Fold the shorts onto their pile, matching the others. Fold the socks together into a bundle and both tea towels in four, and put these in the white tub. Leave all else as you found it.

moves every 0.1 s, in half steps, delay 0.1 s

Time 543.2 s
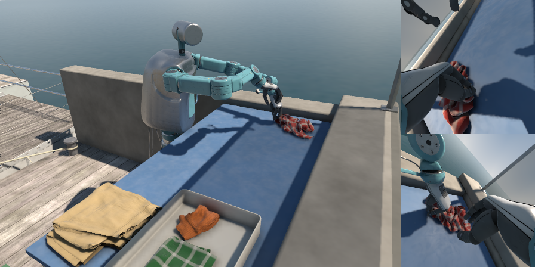C527 R596645625517598500597483515032t515523624i522570625m504570625e521602561 L608680650500600500466500594000t514454623i522453624m504455624e549622720

L500482500500490500500t503494496i499502498m500493500
L502472501500486500500t501519502i500482502m499477501
L502468501500482500500t500527502i501478500m499476502
L506470500500480500500i500482501m499481502
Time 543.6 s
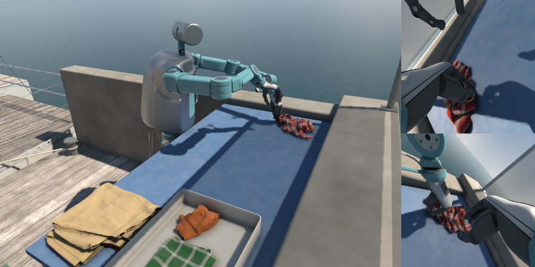C527 R596645625517598500597483515032t515523624i522570625m504570625e521602561 L608676650500600500459500591002t515460623i522443626m504442625e550618723

L507478498500480500500t500515500i499488499m500489500
L511488497500482500500
L514496494500484500500t500502500i499497499
L517500493500488500500
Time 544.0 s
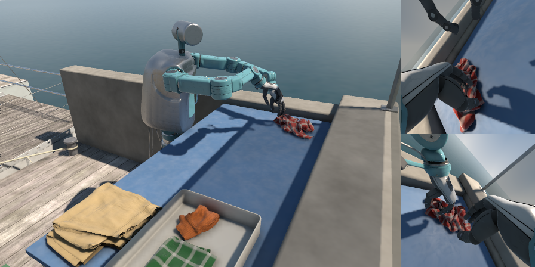C527 R596645625517598500597483515032t515523624i522570625m504570625e521602561 L610672650500600500446500584038t515480624i521427625m504427625e550615723

L514500494500492500500
L509500497
hold
hold
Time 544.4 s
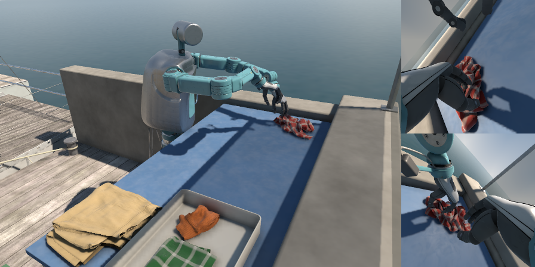C527 R596645625517598500597483515032t515523624i522570625m504570625e521602561 L613672649500600500442500582039t515481624i521426625m504426625e550615720

hold
L497500503500502500500t500498500
L494500507500504500500t501492499i500504500m500502500
L489502509500506500500t500497500i500502500
L484502510500506500500t500495499i500503499
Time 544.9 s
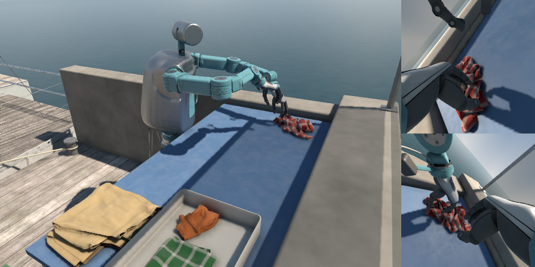C527 R596645625517598500597483515032t515523624i522570625m504570625e521602561 L612672649500600500443500582037t515478624i521427625m504426625e550615721

L483504514500508500500t500488498i500507499m500505499
L483506514500512500500t500498500i500501500m500501500
L483510514500514500500t500495499i500504500m500503499
L484514512500514500500t500508501i500497501m500499500
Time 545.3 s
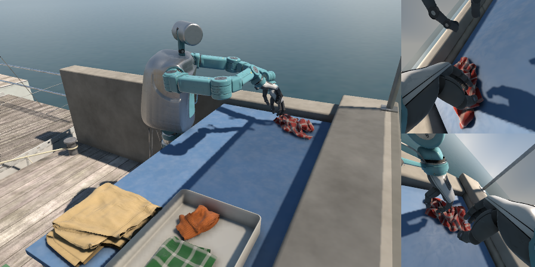C527 R596645625517598500597483515032t515523624i522570625m504570625e521602561 L609673652500600500449500586023t516469623i521433625m504430625e550616726

L485518508500510500500
L490522505499508502500m500499501
L493528504501506502500
L493532502502506501500
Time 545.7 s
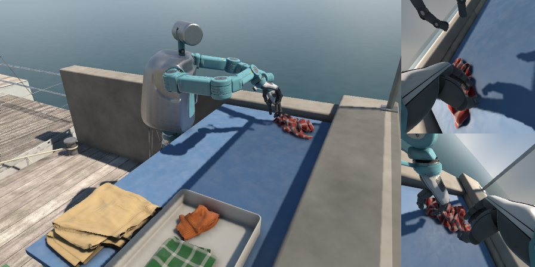C527 R596645625517598500597483515032t515523624i522570625m504570625e521602561 L606677654500600500457500590032t515476624i521430625m504430625e550620729

L500530500
L506526500500504500500
L514518496
L517510493
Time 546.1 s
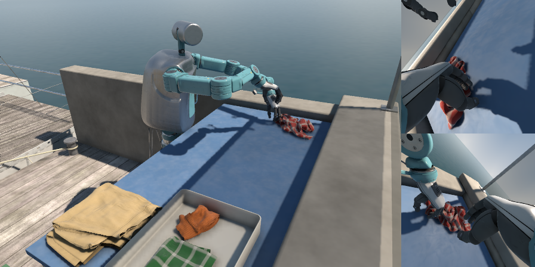C527 R596645625517598500597483515032t515523624i522570625m504570625e521602561 L606682654500600501459499591032t515477624i521430625m504430626e549623727

L519504493
L516500494
L512500495
L509500498
